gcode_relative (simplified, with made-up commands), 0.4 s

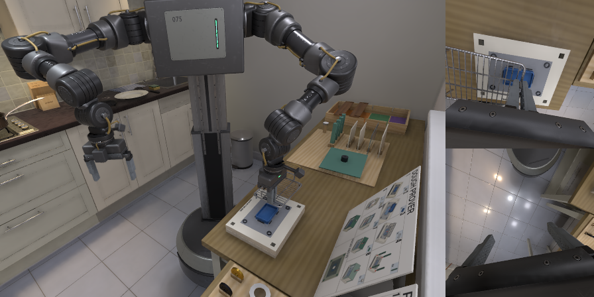R 490 -258 1003, 0 0 -100, 0 100 0, 110. L 454 250 862, 0 0 -100, 77 -64 0, 5. Base. Camera 1103 129 1413, -88 -5 -47, -3 100 -6

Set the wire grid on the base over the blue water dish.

T2 G91 G1 X50.9 Y-36.2 Z-10.1 A0.1 B0.0 C2.9 S0.0
